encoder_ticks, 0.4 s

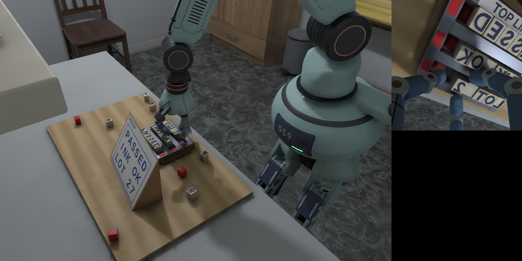R joints 24 29 122 2 21 66, 357 -182 854, 1 -5 -100, -2 -100 5, 34, tips 0 -24 146, 21 14 145, -22 12 146. Torso joints 281. Base. Camera 723 435 1429, -45 -64 -62, -82 58 0
2322,2373,3437,2067,2285,2794,34,0,-24,146,21,14,145,-22,12,146,281,0,0,2048

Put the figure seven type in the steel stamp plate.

2348,2345,3423,2075,2330,2831,40,0,-25,146,27,16,147,-22,13,146,281,0,0,2048
